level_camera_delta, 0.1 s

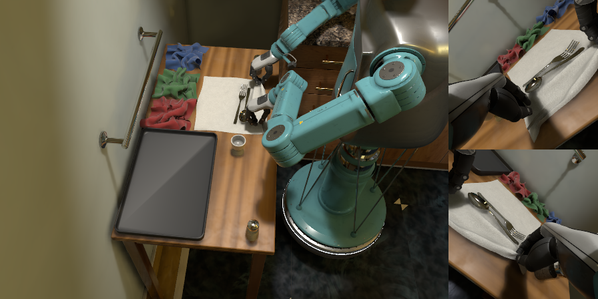R 142 1070 1111, 6 100 0, -99 6 9, 0, tips 15 42 122, 20 55 124, 4 53 123. L 119 1070 913, 5 100 0, 99 -5 -9, 2, tips 15 -37 124, 21 -55 126, 4 -55 126. Base. Camera 1107, 0 81 59, 100 0 0

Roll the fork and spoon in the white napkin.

R500500500t502514494i499490496m500498499 L502501499500500501508t500505500i500494500m500494500
